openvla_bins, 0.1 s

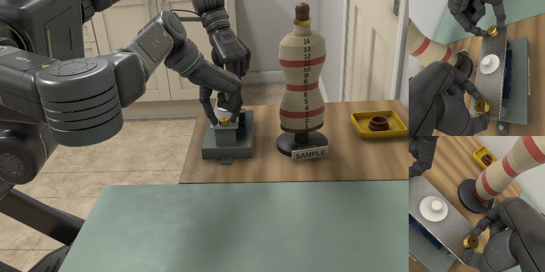R 41 -38 939, 9 88 47, 99 -13 5, 13, tips 16 27 124, 16 66 125, 6 45 63, -10 42 56, -22 41 51. L 58 -117 1076, 10 87 48, -43 -39 81, 14, tips 14 -27 124, 15 -68 126, 7 -45 63, -10 -41 56, -22 -42 51. Base. Camera 518, -10 -87 -48

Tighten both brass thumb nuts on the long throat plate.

128 128 128 125 101 114 35 128 128 128 128 128 128 128 128 130 128 127 129 129 127 130 128 128 128 125 102 113 36 128 128 128 128 128 128 128 128 128 128 129 129 128 128 128 128 128 128
